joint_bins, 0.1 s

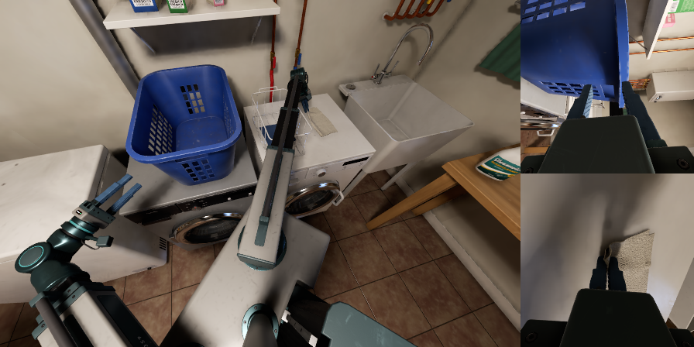R joints 74 195 198 -22 -79 -26, 204 -1001 23, -29 -29 -91, -65 -64 41, 3. L joints -5 2 10 88 -82 1, 472 -107 233, 4 -100 -4, 1 -3 100, 40. Torso joints 603. Camera -4 -64 691, 28 -48 -83, -87 -50 0

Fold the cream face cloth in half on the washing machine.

128 128 128 128 128 128 82 128 128 128 128 128 128 126 128
